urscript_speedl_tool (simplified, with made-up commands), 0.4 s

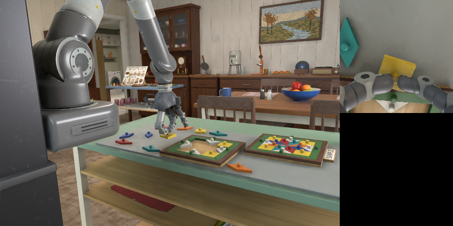R -19 288 1048, 3 100 6, 48 -6 88, 4, tips 0 -16 158, 30 112 167, 0 12 160, -30 113 167. Base. Camera 357, -1 19 98, 100 4 0

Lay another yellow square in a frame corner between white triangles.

speedl(in_tool([-0.001, 0.000, -0.013, 0.00, 0.00, 0.00]), a=5)
rq_move(255)
set_thumb([0.000, 0.000, 0.000])
set_index([0.000, -0.024, 0.014])
set_middle([0.000, 0.000, 0.000])
set_ring([0.000, -0.021, 0.013])
set_base([0.000, 0.000, 0.000])
